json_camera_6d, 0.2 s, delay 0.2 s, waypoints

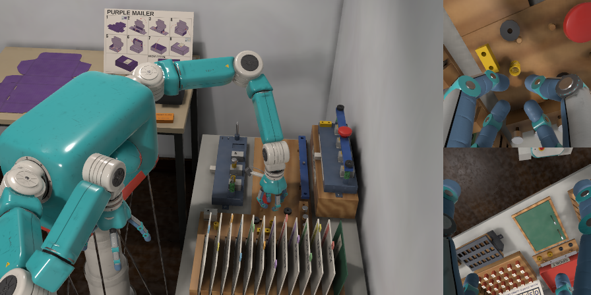R -245 219 1309, 0 78 62, 98 -12 16, 126, tips 0 -73 123, 72 0 123, 0 72 123, -72 0 123. L 164 184 1846, -1 78 62, -33 -59 74, 26, tips 0 20 123, 19 0 123, 0 -19 123, -19 0 123. Base. Camera 1388, 1 -78 -62
{"right": {"position": [-0.245, 0.219, 1.309], "rotation": [-0.197, -0.612, 0.766, 0.980, -0.119, 0.157], "gripper": 0.126, "thumb": [0.000, -0.073, 0.123], "index": [0.072, 0.000, 0.123], "middle": [0.000, 0.072, 0.123], "ring": [-0.072, 0.000, 0.123]}, "left": {"position": [0.164, 0.184, 1.846], "rotation": [-0.945, 0.198, -0.259, -0.326, -0.589, 0.739], "gripper": 0.026, "thumb": [0.000, 0.020, 0.123], "index": [0.019, 0.000, 0.123], "middle": [0.000, -0.019, 0.123], "ring": [-0.019, 0.000, 0.123]}, "base": [0.000, 0.000, 0.000]}

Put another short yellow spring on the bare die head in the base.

{"right": {"position": [-0.245, 0.218, 1.309], "rotation": [-0.197, -0.612, 0.766, 0.980, -0.119, 0.157], "gripper": 0.126, "thumb": [0.000, -0.073, 0.123], "index": [0.072, 0.000, 0.123], "middle": [0.000, 0.072, 0.123], "ring": [-0.072, 0.000, 0.123]}, "left": {"position": [0.170, 0.198, 1.849], "rotation": [-0.947, 0.198, -0.253, -0.322, -0.589, 0.742], "gripper": 0.026, "thumb": [0.000, 0.020, 0.123], "index": [0.019, 0.000, 0.123], "middle": [0.000, -0.019, 0.123], "ring": [-0.019, 0.000, 0.123]}, "base": [0.000, 0.000, 0.000]}
